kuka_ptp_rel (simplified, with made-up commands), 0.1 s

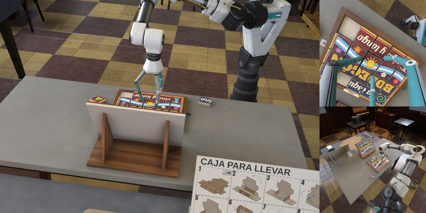R joints 57 126 -79 95 -69 67 86, 194 -691 39, 0 0 -100, 49 87 0, 77, tips 0 -42 200, 40 23 200, -40 22 200. Torso joints 284. Base. Camera 1506 -1296 936, -75 37 -54, 41 91 6

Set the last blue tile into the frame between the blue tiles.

PTP_REL {A1 0.46, A2 0.92, A3 1.20, A4 3.98, A5 -1.27, A6 0.33, A7 -2.76}
GRIP(72.9)
